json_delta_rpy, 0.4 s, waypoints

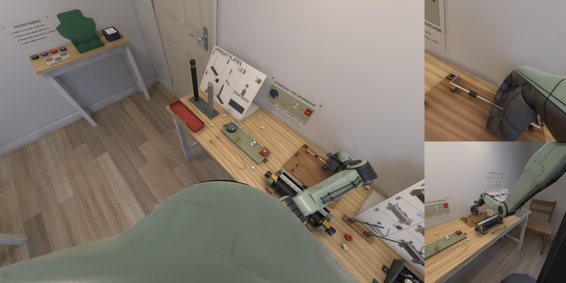R 544 -527 20, 15 16 -98, 75 -66 0, 5, tips 22 39 129, 24 73 130, 8 52 89, -13 48 80. Base. Camera 99 10 801, 54 8 -84, 15 -99 0

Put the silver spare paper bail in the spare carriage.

{"arm": {"position": {"x": -0.4, "y": 0.1, "z": 0.0}, "rotation": {"roll": 0.0, "pitch": 0.1, "yaw": 0.0}, "grip": 0.00, "thumb": {"thumb_x": 0.0, "thumb_y": 4.5, "thumb_z": 0.0}, "index": {"index_x": 0.0, "index_y": -3.5, "index_z": 0.0}, "middle": {"middle_x": 0.0, "middle_y": 0.1, "middle_z": -0.3}, "ring": {"ring_x": 0.0, "ring_y": 0.0, "ring_z": -0.6}}, "base": {"forward": 0.1, "left": 0.0, "turn_left": 0.0}}
